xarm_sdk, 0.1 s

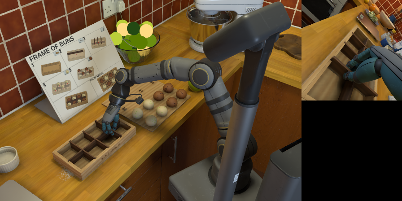R 419 289 45, -2 -1 -100, -32 95 0, 1, tips 12 32 105, 20 45 106, 5 46 105. Base. Camera -422 614 927, 67 -39 -63, -51 -86 0
arm.set_servo_cartesian([419.0, 288.5, 44.8, -179.8, -1.3, -161.5])
arm.set_gripper_position(9)
arm.move_thumb(11.9, 32.1, 105.1)
arm.move_index(20.0, 44.9, 105.8)
arm.move_middle(5.1, 46.2, 105.1)
base.move(0.0, 0.0, 0.0)

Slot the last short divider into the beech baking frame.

arm.set_servo_cartesian([418.6, 288.6, 34.5, -179.8, -1.3, -161.6])
arm.set_gripper_position(0)
arm.move_thumb(12.4, 36.6, 104.1)
arm.move_index(19.5, 42.4, 104.8)
arm.move_middle(5.1, 44.7, 104.6)
base.move(0.1, 0.0, 0.0)
